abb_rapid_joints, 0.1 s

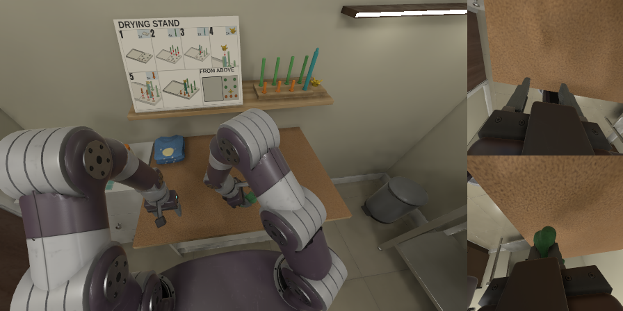R joints -33 36 2 123 -36 43 -23, 340 -112 883, -2 -49 -87, 100 -4 0, 14. L joints -1 7 26 125 0 22 2, 330 183 898, 0 0 -100, 0 -100 0, 60. Torso joints 664. Base. Camera 19 -10 1538, 66 -10 -75, -15 -99 0
T_ROB_R: MoveAbsJ [-33.3,35.5,1.9,123.4,-36.1,43.2,-22.6], vmax, fine, tool0;
T_ROB_R: g_MoveTo 14.2;
T_ROB_L: MoveAbsJ [-1.5,6.8,26.2,125.0,0.0,21.8,1.5], vmax, fine, tool0;
T_ROB_L: g_MoveTo 59.7;
Set_torso [664.4];
Set_base [0.0,0.0,0.0];

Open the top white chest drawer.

T_ROB_R: MoveAbsJ [-33.4,35.5,1.9,123.4,-36.0,43.3,-22.6], vmax, fine, tool0;
T_ROB_R: g_MoveTo 7.1;
T_ROB_L: MoveAbsJ [-1.4,6.8,26.2,125.0,0.1,21.7,1.4], vmax, fine, tool0;
Set_base [-0.4,7.7,0.0];
